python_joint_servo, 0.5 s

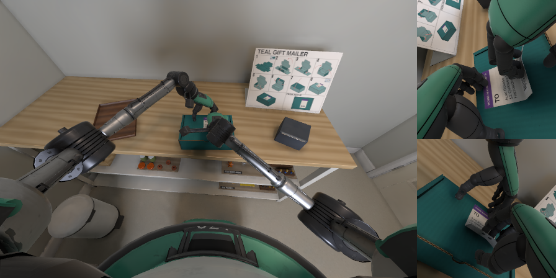R joints 27 16 -50 110 -9 -79 51, 481 6 106, 22 2 -98, 97 5 22, 27, tips 15 29 124, 20 71 125, 4 72 127, -12 67 121, -27 66 110. L joints 59 21 -55 69 69 -68 -38, 571 46 96, 1 10 -99, -33 94 9, 76, tips 15 -2 124, 21 -93 125, 5 -92 125, -13 -92 122, -28 -93 108. Torso joints 313. Base. Head 2 50. Camera 101 3 561, 60 3 -80, 4 -100 0
right.servo_j([0.465, 0.273, -0.880, 1.920, -0.160, -1.384, 0.891])
right.gripper.move(0.027)
right.move_thumb(0.015, 0.029, 0.124)
right.move_index(0.020, 0.071, 0.125)
right.move_middle(0.004, 0.072, 0.127)
right.move_ring(-0.012, 0.067, 0.121)
right.move_little(-0.027, 0.066, 0.110)
left.servo_j([1.022, 0.365, -0.961, 1.198, 1.211, -1.182, -0.665])
left.gripper.move(0.076)
left.move_thumb(0.015, -0.002, 0.124)
left.move_index(0.021, -0.093, 0.125)
left.move_middle(0.005, -0.092, 0.125)
left.move_ring(-0.013, -0.092, 0.122)
left.move_little(-0.028, -0.093, 0.108)
torso.move(0.313)
base.move(0.000, 0.000, 0.000)
head.move(0.043, 0.873)

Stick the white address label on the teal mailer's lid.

right.servo_j([0.461, 0.272, -0.885, 1.918, -0.162, -1.387, 0.897])
right.gripper.move(0.019)
right.move_thumb(0.015, 0.029, 0.125)
right.move_index(0.021, 0.063, 0.125)
right.move_middle(0.004, 0.064, 0.125)
right.move_ring(-0.011, 0.065, 0.121)
left.servo_j([1.027, 0.357, -0.973, 1.175, 1.197, -1.187, -0.662])
left.gripper.move(0.074)
left.move_index(0.020, -0.092, 0.125)
left.move_middle(0.003, -0.092, 0.126)
left.move_ring(-0.013, -0.093, 0.122)
